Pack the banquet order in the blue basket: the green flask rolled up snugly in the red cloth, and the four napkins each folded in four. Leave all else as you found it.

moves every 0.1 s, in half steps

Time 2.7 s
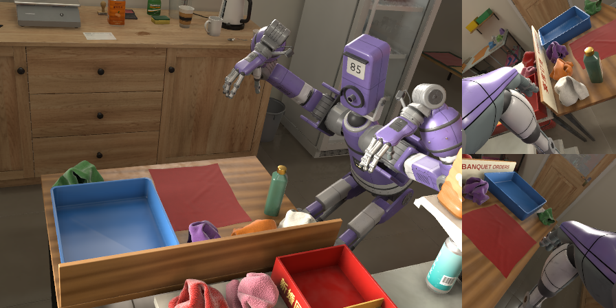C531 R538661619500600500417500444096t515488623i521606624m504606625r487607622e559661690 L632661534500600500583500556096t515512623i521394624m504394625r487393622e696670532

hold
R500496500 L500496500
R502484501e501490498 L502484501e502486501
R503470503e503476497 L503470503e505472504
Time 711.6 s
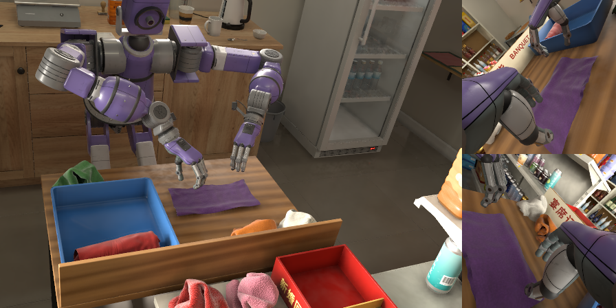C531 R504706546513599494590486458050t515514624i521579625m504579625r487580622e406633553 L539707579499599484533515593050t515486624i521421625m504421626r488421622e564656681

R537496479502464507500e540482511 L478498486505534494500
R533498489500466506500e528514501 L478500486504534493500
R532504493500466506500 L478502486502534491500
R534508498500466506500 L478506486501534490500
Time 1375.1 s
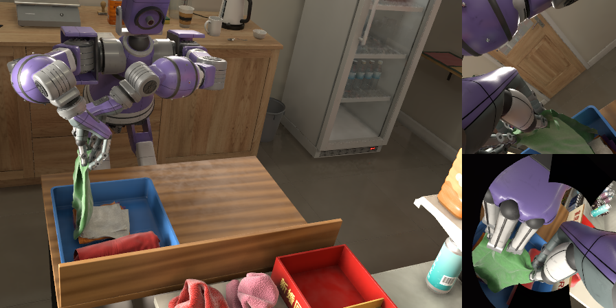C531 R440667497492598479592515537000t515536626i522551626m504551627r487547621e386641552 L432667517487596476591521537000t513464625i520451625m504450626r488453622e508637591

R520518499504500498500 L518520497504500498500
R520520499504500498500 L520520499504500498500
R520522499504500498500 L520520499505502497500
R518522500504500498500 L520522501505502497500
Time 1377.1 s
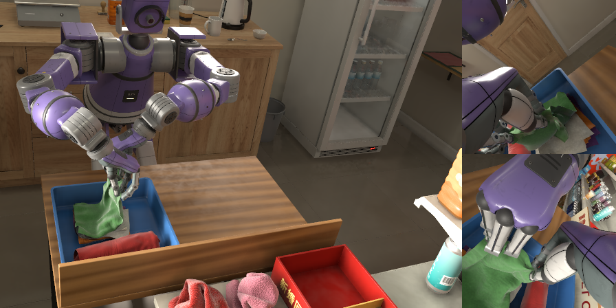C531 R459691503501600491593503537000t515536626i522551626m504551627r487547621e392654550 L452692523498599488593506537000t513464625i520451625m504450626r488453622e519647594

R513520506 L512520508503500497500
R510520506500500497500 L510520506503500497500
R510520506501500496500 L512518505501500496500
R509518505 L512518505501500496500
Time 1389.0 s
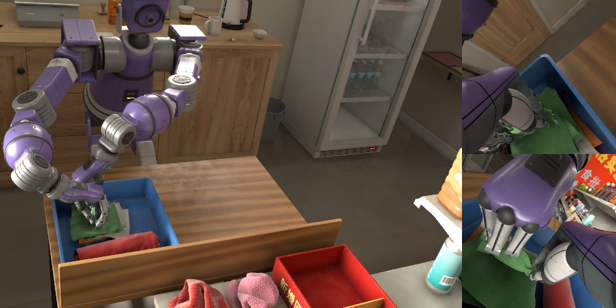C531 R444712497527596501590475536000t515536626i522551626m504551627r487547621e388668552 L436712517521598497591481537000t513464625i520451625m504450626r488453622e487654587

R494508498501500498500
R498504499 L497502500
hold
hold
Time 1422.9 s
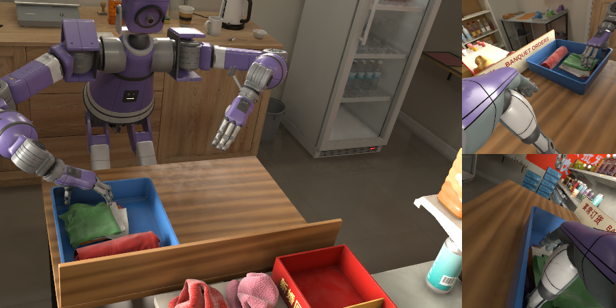C531 R432718525516597517597481517096t515488623i521606624m504606625r488607622e355671565 L520679573463593505514500599096t515512623i521394624m504394625r488394621e565648665

hold
R500500500
hold
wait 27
R501500496
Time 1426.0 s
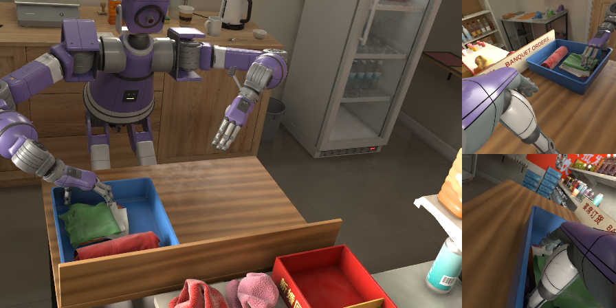C531 R432719525516597517597481517096t515488623i521606624m504606625r488607622e355671565 L520679573463593505514500599096t515512623i521394624m504394625r488394621e565648665

R504500490
R505500488
R505500488
R505500488
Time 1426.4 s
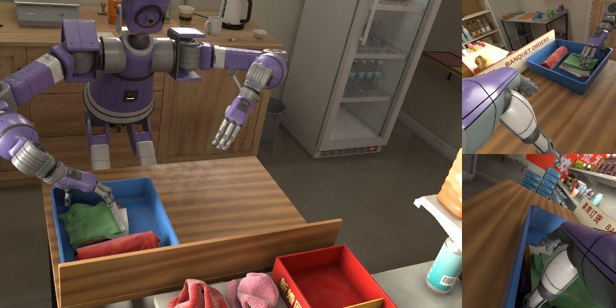C531 R433719523516597517597481517096t515488623i521606624m504606625r488607622e357671564 L521679573463593505514500599096t515512623i521394624m504394625r488394621e565648665

R506500487e511492491
R506500487e511492491
R503500487e511500494
R505500488
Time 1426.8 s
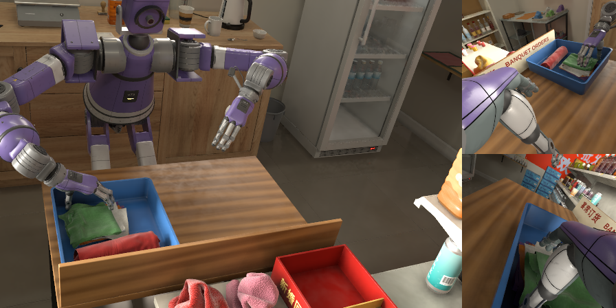C531 R434719520516597517597481517096t515488623i521606624m504606625r488607622e360671562 L521679573463593505514500599096t515512623i521394624m504394625r488394621e565648665

R504500490
R504500493
hold
hold
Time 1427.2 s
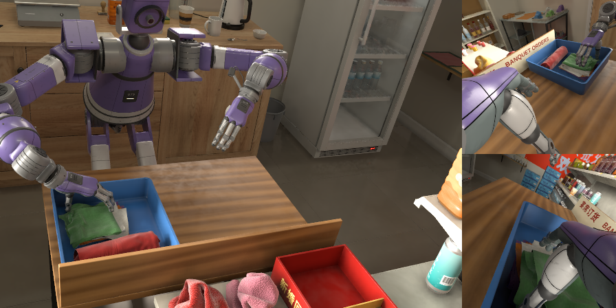C531 R435719518516597517597481517096t515488623i521606624m504606625r488607622e361671562 L520679573463593505514500599096t515512623i521394624m504394625r488394621e565648665

hold
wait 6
R497492500497500500500
R494486500496500502500
R493484499495500503500
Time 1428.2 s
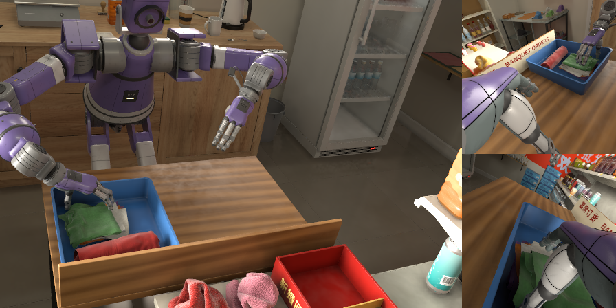C531 R434717518515598515597482517096t515488623i521606624m504606625r488607622e360670562 L520679573463593505514500599096t515512623i521394624m504394625r488394621e565648665

R491486498495500506500
R490488496493500508500
R488492495493502508500
R491496498
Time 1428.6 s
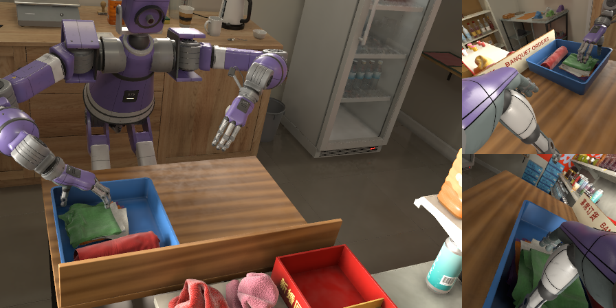C531 R431715517511599511598488517096t515488623i521606624m504606625r488607622e359668562 L521679573463593505514500599096t515512623i521394624m504394625r488394621e565648665

R496498499
hold
hold
hold
Ri501505498m500507498r499507498
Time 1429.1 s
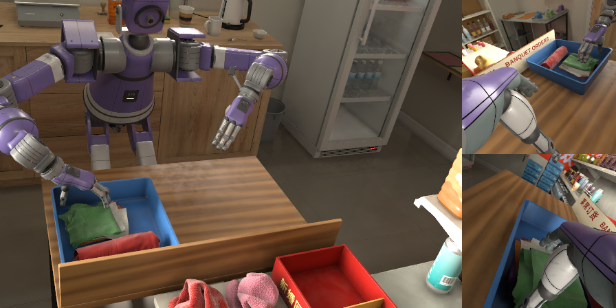C531 R431715517511599511598488517096t515488623i521606624m504606625r488607622e358668563 L520679573463593505514500599096t515512623i521394624m504394625r488394621e565648665

Ri501503499r498507498
Ri502503499m501507498r497506498
Ri502503499m501507498r498506497
Rm501507498r499506497
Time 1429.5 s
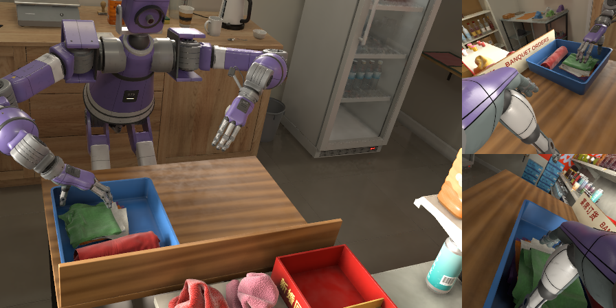C531 R431715517511599511598488517096t515487623i523610623m504615623r485615619e358668563 L520679573463593505514500599096t515512623i521394624m504394625r488394621e565648665

Ri501503499m500507498r499506497
Ri500503499m500507498r499506497
Rm500507497r499506497
Ri500503499m500507497r500506496
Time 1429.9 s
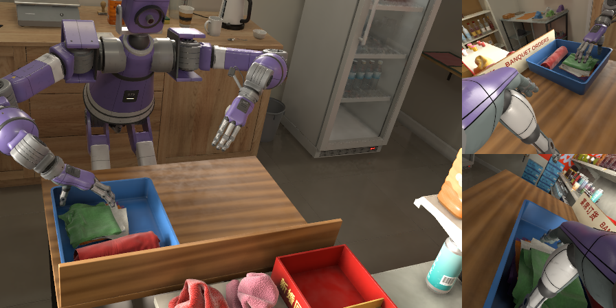C531 R431715517511599511598488517096t515487623i524614621m505625620r484625614e358668563 L520679573463593505514500599096t515512623i521394624m504394625r488394621e565648665

Ri500503499m500506497r500506496
Ri500503499m500506497r500506496
Rm500506496r499506496
R500502500i500503498m500506496r499506496
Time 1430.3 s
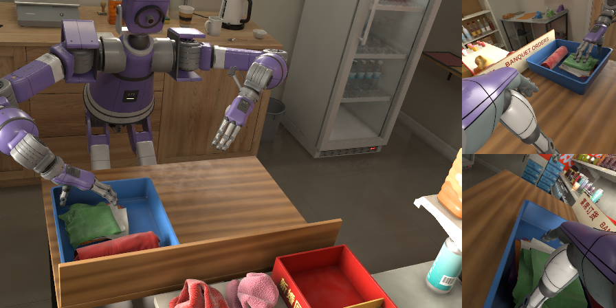C531 R431715517511599511598488517096t515487623i524616620m505633615r483632609e358668563 L520679573463593505514500599096t515512623i521394624m504394625r488394621e565648665

R496508499501500496500m500506496r499506496
R493514499501500490500i501503499m500505497r500505495
R491518498502500486500m500504498r500505495
R493518499502500489500m500503498r500505495
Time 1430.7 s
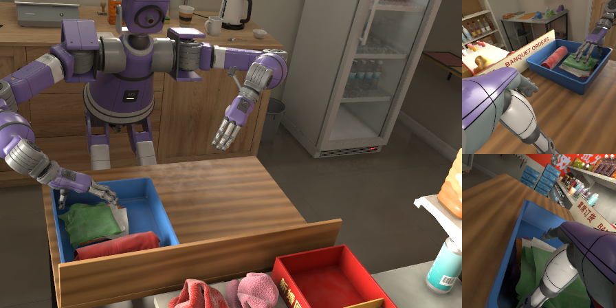C531 R430717517518598512597481517096t515487623i524618619m505640612r483640603e357670564 L520679573463593505514500599096t515512623i521394624m504394625r488394621e565648665

R496516499502500491500i500503498m500503498r499505495
R498514499501500493500r499504495
R500512500
R499512502i500503498m500501499
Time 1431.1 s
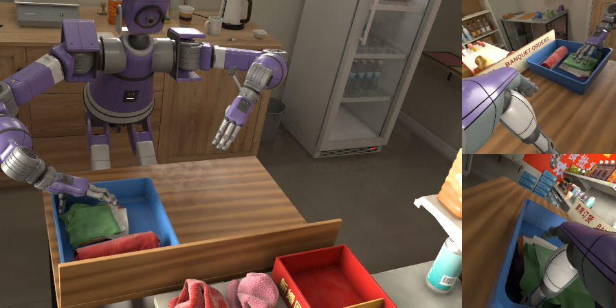C531 R430720517521597512596477517096t515487623i524620617m505642610r482644598e357672564 L520679573463593505514500599096t515512623i521394624m504394625r488394621e565648665

R500510500501498498500i500503498r501500500
R500510500i500503498m500501500r500500501
Ri500504497
Ri501504497m500501500r500501500
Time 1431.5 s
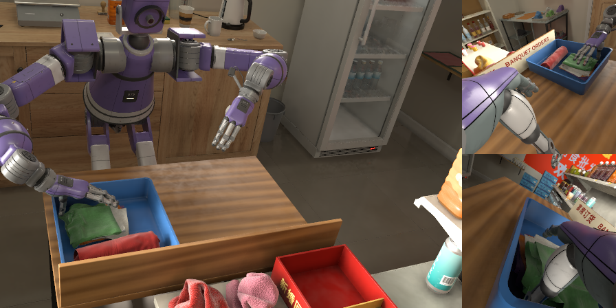C531 R430722517522597513595476517096t515488623i525625614m505643609r482645598e358673564 L521679573463593505514500599096t515512623i521394624m504394625r488394621e565648665

Ri501504497m500502499
Ri501505496r500501498
Ri500505496m500502499r500502498
R503500497i500505496m500502499
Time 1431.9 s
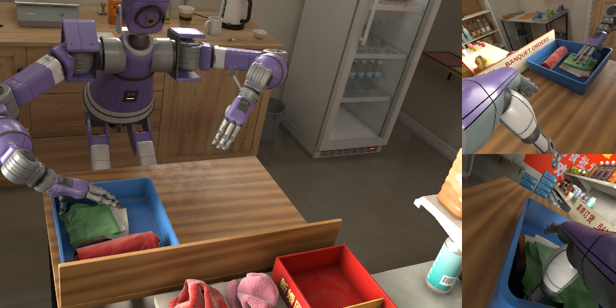C531 R430722517522597513596476517096t515488623i525631609m505646608r482645598e358673564 L520679573463593505514500599096t515512623i521394624m504394625r488394621e565648665

R505500494i500505496m500502499r500502498
R508500494i501505495m500502498r500502498
R507500495i501504496m500502498r500502498
R507500495i501504496m500502498r500502498
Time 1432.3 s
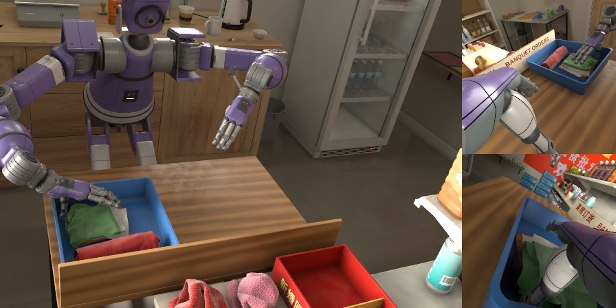C531 R431722516522597513596476517096t515488623i526637604m505649606r482647595e359673563 L520679573463593505514500599096t515512623i521394624m504394625r488394621e565648665

R507500495i500505495m500501499
R508500494i500505495
R507500495i500504495r500502497
R507500495r500502498
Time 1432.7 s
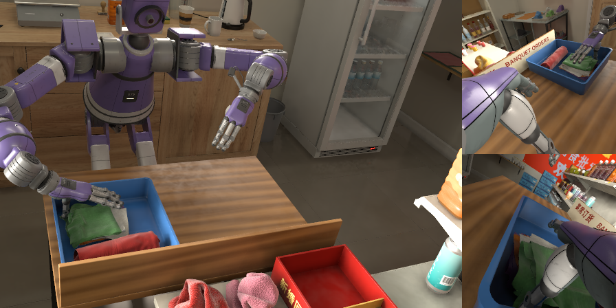C531 R433722515522597513596476517096t515488623i526642598m505649605r482647595e361674563 L521679573463593505514500599096t515512623i521394624m504394625r488394621e565648665

R507500495
hold
Ri500500501r500499501
Rr500498502
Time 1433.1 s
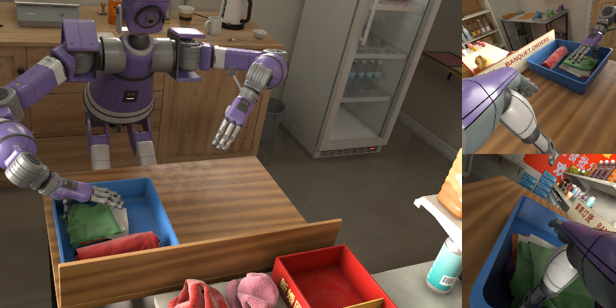C531 R433722514522597513596476517096t515488623i527643597m505649605r482648594e362674562 L520679573463593505514500599096t515512623i521394624m504394625r488394621e565648665

Ri500501500r500498503
Rr500498503
R500494500499502502500i500501498
R500488500497502503500i500502498r500501498
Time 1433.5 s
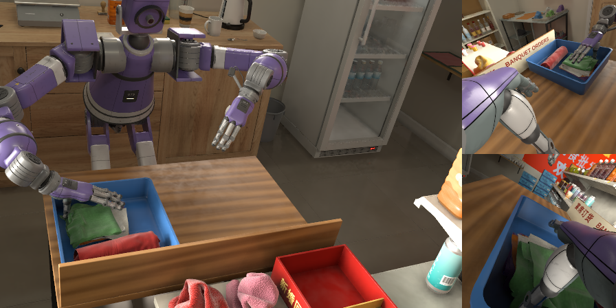C531 R433721514521597512596477517096t515488623i527644596m505649605r482645597e362674562 L521679573463593505514500599096t515512623i521394624m504394625r488394621e565648665

R497482500496500505500i500501499r500502498e493482499
R499482502498500506500i500499501r500501499
R497478500498500506500i501500500r500498502
R497478500496500505500i500501499r500499500
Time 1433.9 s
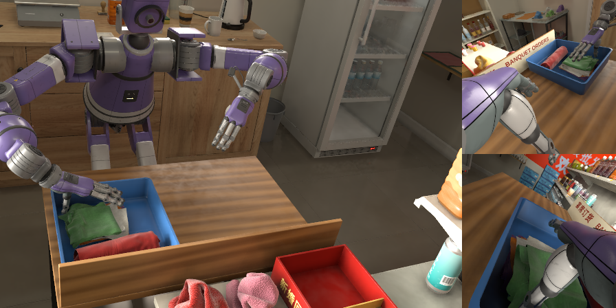C531 R433717514517598510597481517096t515488623i527645595m505649605r482645597e361670562 L521679573463593505514500599096t515512623i521394624m504394625r488394621e565648665

R497474500495500506500i500499500r500500499
R497474500495500506500i500500499r500500501
R497472500495500506500i500499500r500499502
R496470499495502506500i500499501
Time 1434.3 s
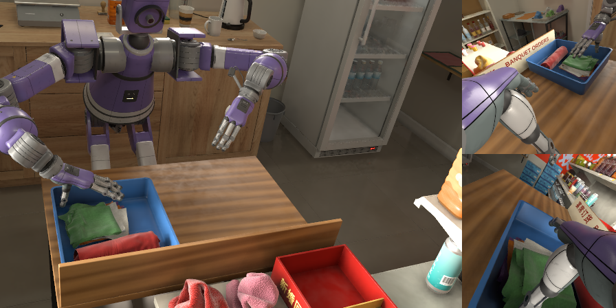C531 R432712514513599506597486518096t515488623i527644595m505649605r483645598e359667562 L521679573463593505514500599096t515512623i521394624m504394625r488394621e565648665

R496468499495502506500r500502498
R496466499493500508500i500499502r500502498
R496464499495500509500
R494464498495500506500i500501500r500502498
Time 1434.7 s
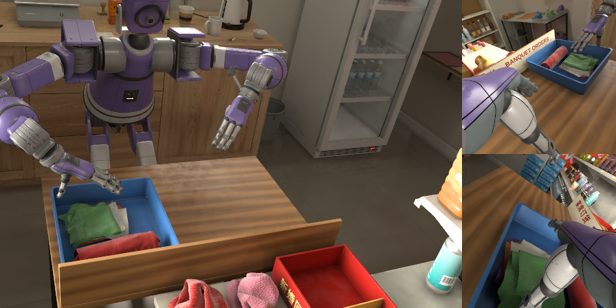C531 R431704514508600502598492517096t515488623i527643597m505649605r483645598e358664562 L521679573463593505514500599096t515512623i521394624m504394625r488394621e565648665

R496476499497500503500
Rr500502498
Ri500502498
Rr499502498
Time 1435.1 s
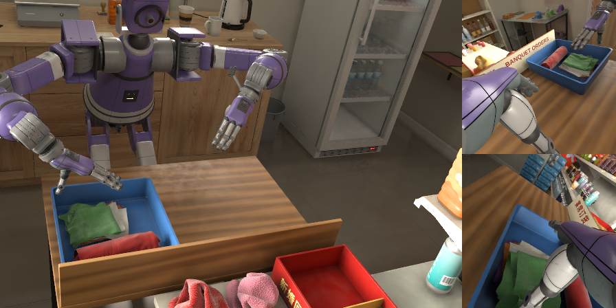C531 R430702514507600501598493518096t515488623i527645596m505649605r483647595e358663562 L520679573463593505514500599096t515512623i521394624m504394625r488394621e565648665

R500504500
R499518504501500498500
R499532507505500497500i500502497r500502497e496510505
R501540508507500495500r500502497e496510505
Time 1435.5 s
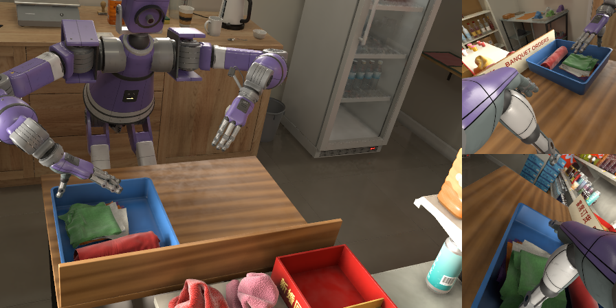C531 R430707515509600503598491517096t515488623i527645596m505649605r482647595e357664562 L520679573463593505514500599096t515512623i521394624m504394625r488394621e565648665

R499540507505500494500
R499538507504500495500
R499534507505500497500
R500530506505498497500
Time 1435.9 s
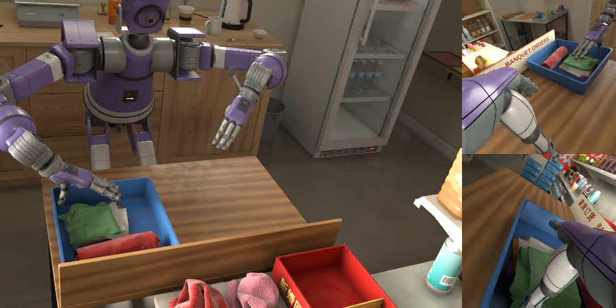C531 R430714516512599507598487517096t515488623i527645596m505649605r482647596e357667563 L520679573463593505514500599096t515512623i521394624m504394625r488394621e565648665

R500526503505498494500
R499524502504500495500
R499520502503500497500
R500518500
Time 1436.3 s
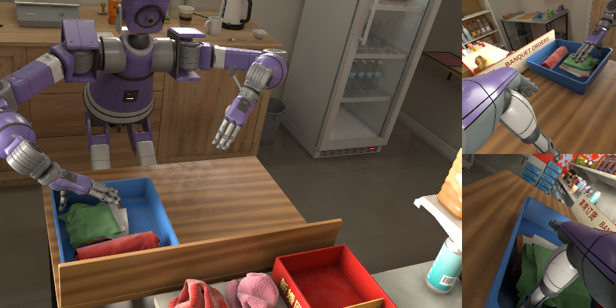C531 R430719517515598510597484517096t515488623i527645596m505649605r482647596e358670563 L520679573463593505514500599096t515512623i521394624m504394625r488394621e565648665

R500516500501500498500
R500516500
R499516502
R500514500501500498500
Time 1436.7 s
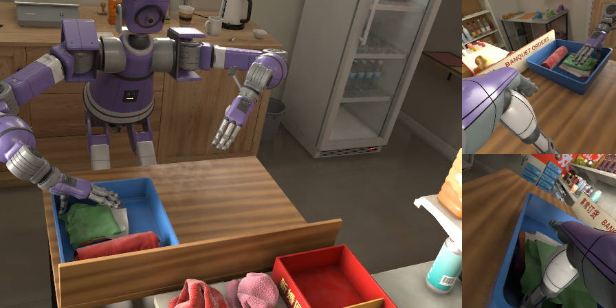C531 R430722517515598510597483517096t515488623i527645596m505649605r482647596e358671564 L520679573463593505514500599096t515512623i521394624m504394625r488394621e565648665

R500510500
R500508500
R498506499
hold
hold
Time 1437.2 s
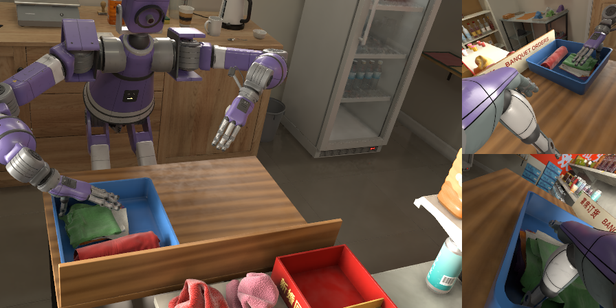C531 R430723517516598511597483517096t515488623i527645595m505649605r482647595e359672564 L521679573463593505514500599096t515512623i521394624m504394625r488394621e565648665

R499504502503500500500
hold
hold
R501504498
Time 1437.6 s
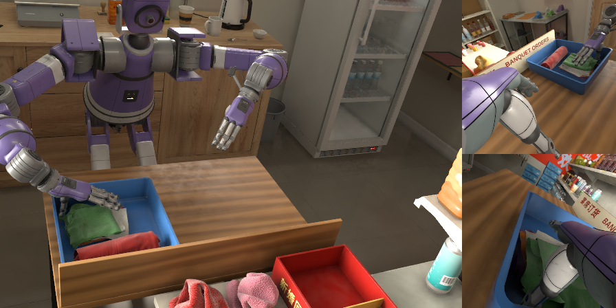C531 R430723517515598512597483517096t515488623i527645595m505649605r482647595e359672563 L521679573463593505514500599096t515512623i521394624m504394625r488394621e565648665

R505504497
R508504494
R508504494
R508502494
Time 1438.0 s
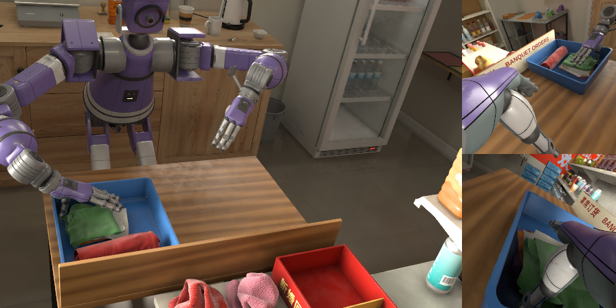C531 R431723516515598512597483517096t516486622i527645595m505649605r482647595e360672563 L520679573463593505514500599096t515512623i521394624m504394625r488394621e565648665

R508502494
R508502494
R508502494
R508502494
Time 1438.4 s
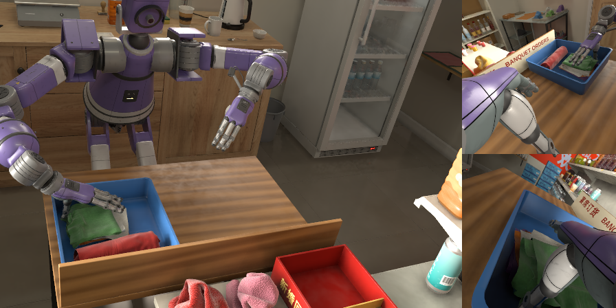C531 R433723515515598512597483517096t516486622i527645595m505649605r482647595e362673562 L520679573463593505514500599096t515512623i521394624m504394625r488394621e565648665

R508502494
R508504494
R507504495
hold
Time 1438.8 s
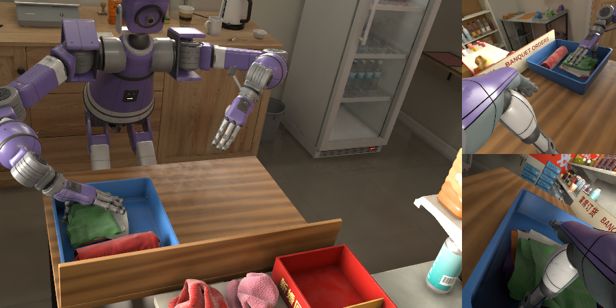C531 R434723513515598512597483517096t516486622i527645595m505649605r482647595e364673561 L520679573463593505514500599096t515512623i521394624m504394625r488394621e565648665

R501502498
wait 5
R499498502i500502498r500502497
R497494503497500500500
R496490505
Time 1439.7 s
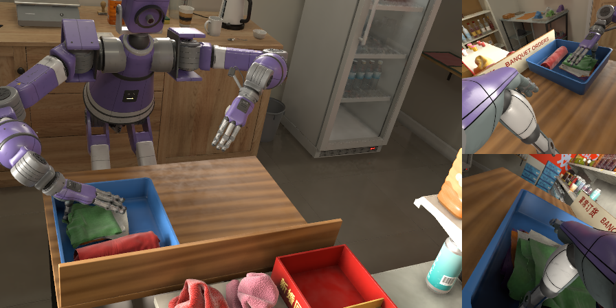C531 R434723514515598511597483517096t515487623i527647593m505649605r482648594e364673561 L521679573463593505514500599096t515512623i521394624m504394625r488394621e565648665

R497486503i500499501
R496484502i500498502
R497482500499500502500i500498503e493484499
R497482500i500498502
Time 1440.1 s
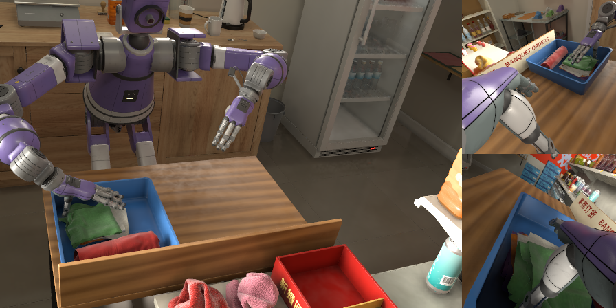C531 R433720514515598510597484517096t515487623i527645595m505649605r482648594e362671561 L520679573463593505514500599096t515512623i521394624m504394625r488394621e565648665

R497478500499500502500i500498502
R496478499497500503500i500499500
R495476496495500503500i500500501
R498476496495500503500
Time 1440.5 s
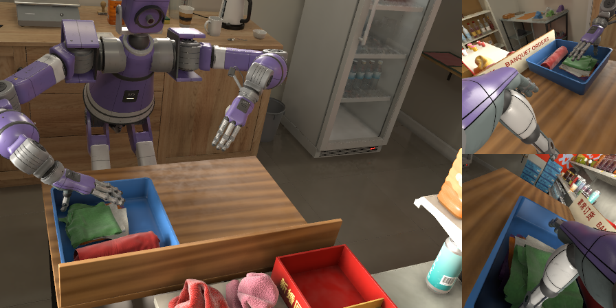C531 R433715514513599508597486517096t515487623i527644596m505649605r482648594e361668561 L520679573463593505514500599096t515512623i521394624m504394625r488394621e565648665

R498474496496500505500
R498470493496500505500i500502497
R498468493496500505500i500502498
R499466492495500503500
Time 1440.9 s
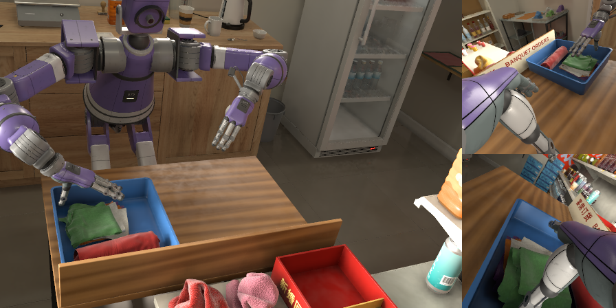C531 R432709512510599505598489517096t515487623i527644596m505649605r482648594e361666561 L520679573463593505514500599096t515512623i521394624m504394625r488394621e565648665

R499466492495500503500i500502497
R499464489496500505500
R499464489497500503500i500499500
R499478492i500498502
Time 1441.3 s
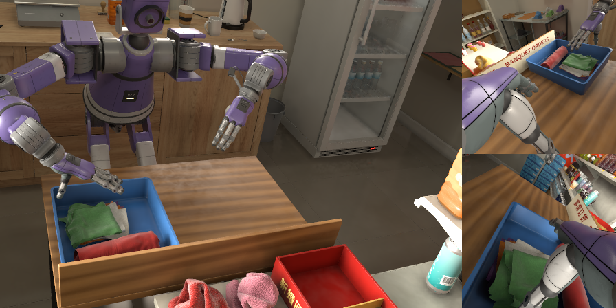C531 R432703510508600502598492518096t515487623i527646594m505649605r482648594e362662560 L520679573463593505514500599096t515512623i521394624m504394625r488394621e565648665

R500492497499502502500i500498502
R500500500i500499502
hold
R500504500
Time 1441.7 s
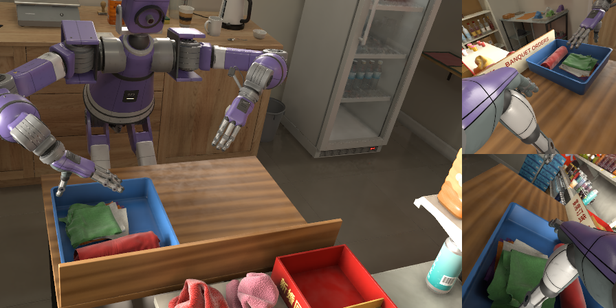C531 R432701510507600501598493517096t515487623i527644597m505649605r482648594e362662560 L520679573463593505514500599096t515512623i521394624m504394625r488394621e565648665

R499518504501500498500
R498534509504498495500
R498544511505498497500e493514508
R498542511505500497500e493508505
